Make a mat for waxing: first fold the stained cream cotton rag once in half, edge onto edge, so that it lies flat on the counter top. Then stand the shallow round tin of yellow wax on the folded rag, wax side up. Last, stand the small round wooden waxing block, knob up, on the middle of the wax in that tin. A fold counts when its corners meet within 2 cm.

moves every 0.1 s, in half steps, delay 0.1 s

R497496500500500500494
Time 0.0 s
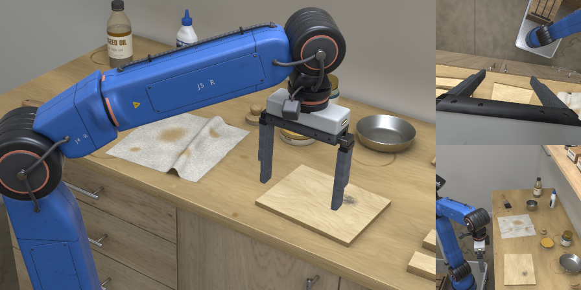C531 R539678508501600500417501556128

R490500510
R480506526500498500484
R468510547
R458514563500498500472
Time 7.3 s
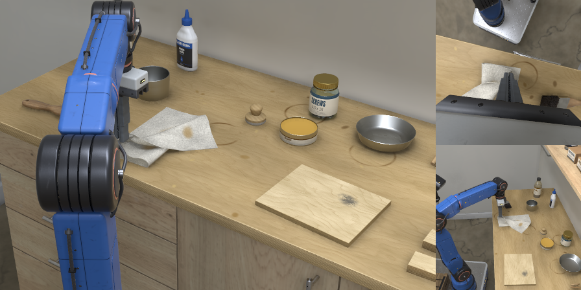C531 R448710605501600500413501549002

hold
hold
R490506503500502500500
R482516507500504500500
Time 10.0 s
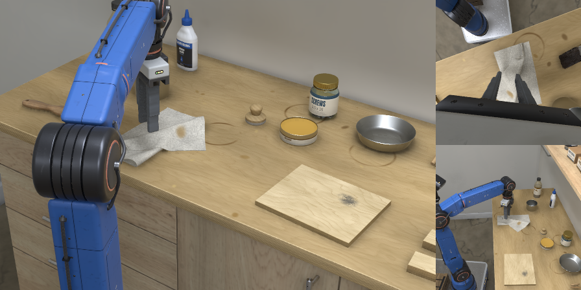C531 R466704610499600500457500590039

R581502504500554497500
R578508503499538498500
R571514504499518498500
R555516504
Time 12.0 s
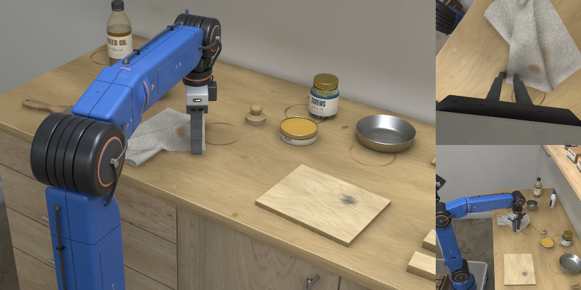C531 R491719610500600501495499600028

R497502505
R498502510498500501482
R497502513
R498502510500500500472
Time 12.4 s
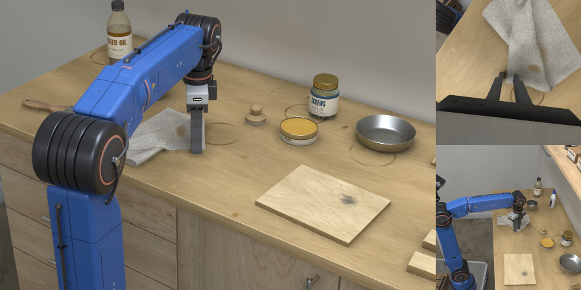C531 R491719612500600500495500600028

R498502507
hold
hold
R497500500
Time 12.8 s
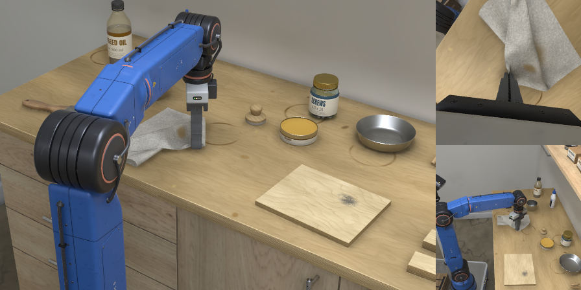C531 R491719613500600501496499600003

hold
hold
R490484513498490501500
R482464528498478501500
R473442546500466500500
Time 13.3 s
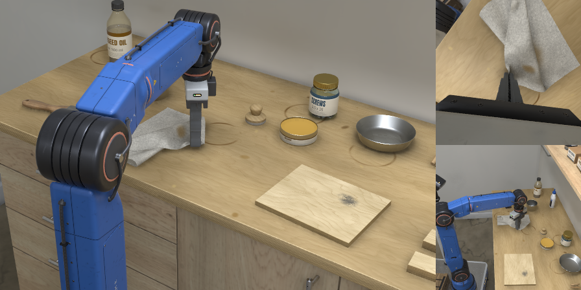C531 R490717615500600500491500600003

R468428555500458500500
R462426565500452500500
R460434571500450500500
R460466577501446502500
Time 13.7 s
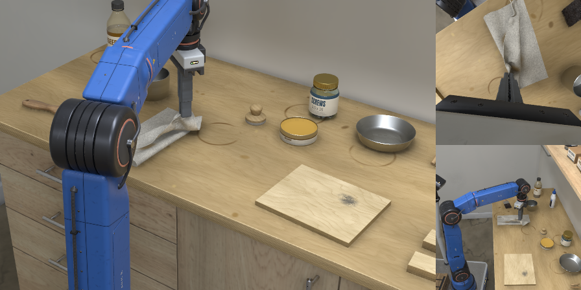C531 R483703627500600500460500592003

R461500579501444502500
R464530573501448502500
R471544565500454500500
R478540549500466500500
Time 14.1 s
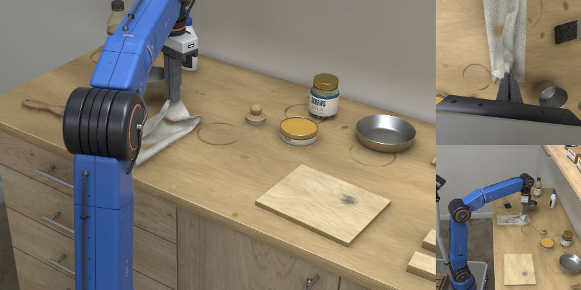C531 R475705644500600500428500570002

R484526534501476502500
R491512515
hold
R499496498502500499500
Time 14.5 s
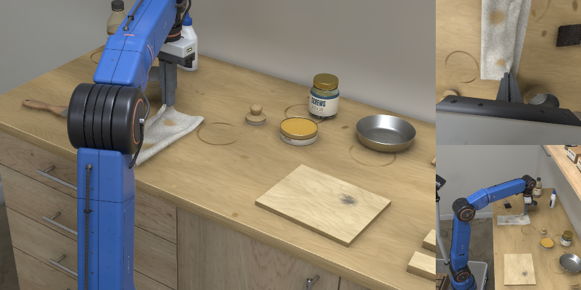C531 R473711650500600500419500559002

hold
hold
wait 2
R500496497
R502496496
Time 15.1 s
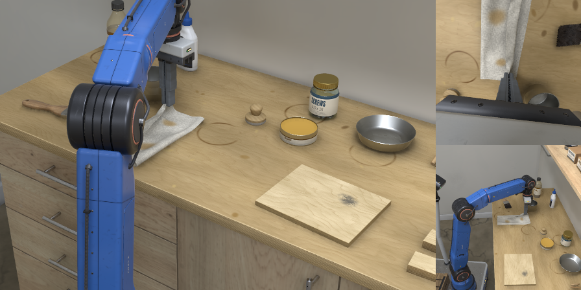C531 R473711650500600500419500559002

hold
hold
hold
R495506507
R491514515
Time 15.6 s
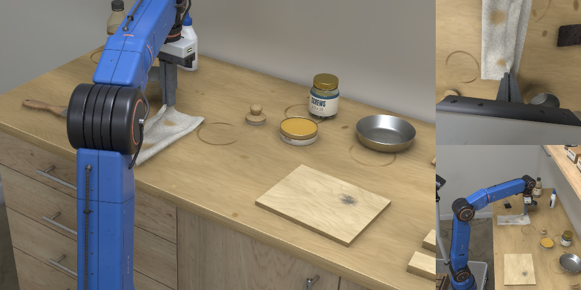C531 R473711650500600500419500559002

R489522522
R488522523
R490520519
R490512513500498500520
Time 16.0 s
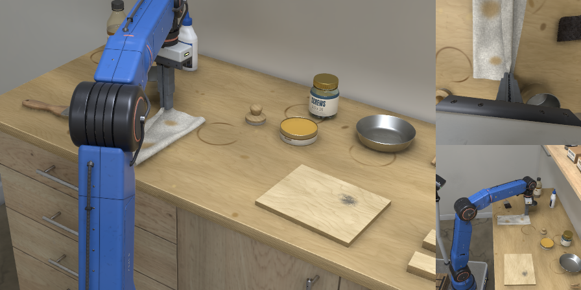C531 R471717655500600500419500559002

R494504505
hold
hold
hold
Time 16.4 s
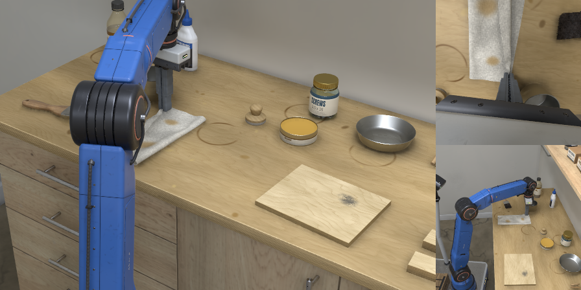C531 R470718656500600500419500558023

hold
hold
hold
hold
